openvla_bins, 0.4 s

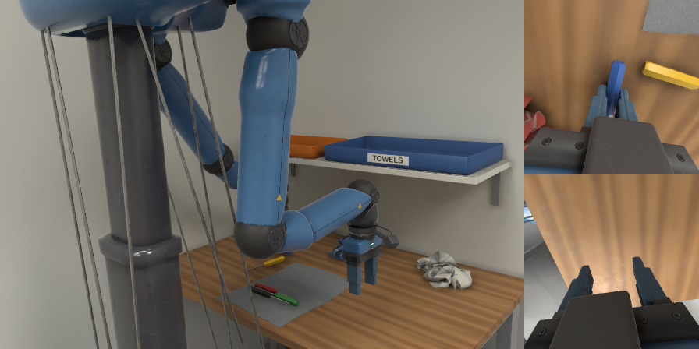R 243 264 1120, 5 98 21, 70 -18 69, 59. L 66 261 1650, 5 98 21, -73 18 -66, 18. Camera 623, -5 -98 -20

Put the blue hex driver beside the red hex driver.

128 128 128 128 128 128 160 128 114 100 126 126 128 0
